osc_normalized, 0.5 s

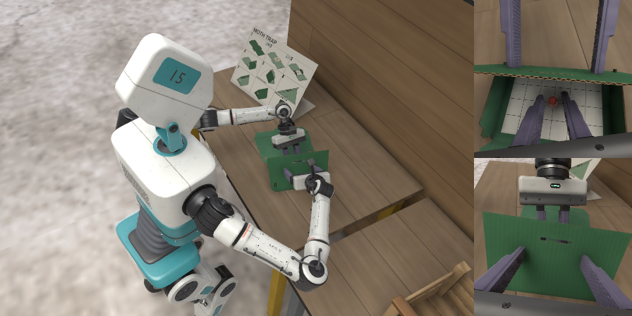R 527 -137 81, 40 72 -57, 88 -48 0, 100. L 550 -100 21, -14 -54 -83, -97 26 0, 31. Base. Camera -267 -747 1284, 40 51 -76, 78 -63 -1

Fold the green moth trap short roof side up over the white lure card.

[0.000, 0.000, 0.000, 0.000, 0.000, 0.000, -0.56, 0.028, 0.124, 0.119, 0.010, 0.003, 0.069, 0.52, 0.000, 0.000, 0.000]
